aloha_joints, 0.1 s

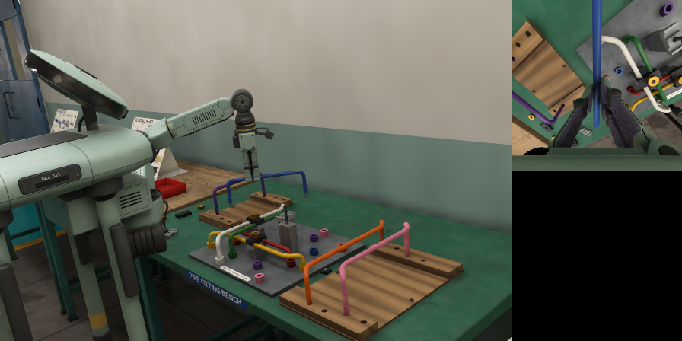R joints -66 115 71 96 62 104 0, 679 99 184, 0 0 -100, -60 -80 0, 11. Torso joints 602. Base. Camera -290 -1213 652, 58 77 -27, 77 -62 -13
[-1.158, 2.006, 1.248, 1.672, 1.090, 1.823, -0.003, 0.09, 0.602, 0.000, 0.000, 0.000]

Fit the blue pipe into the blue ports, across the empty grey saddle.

[-1.136, 1.996, 1.212, 1.717, 1.082, 1.832, 0.084, 0.00, 0.602, 0.000, 0.000, 0.000]
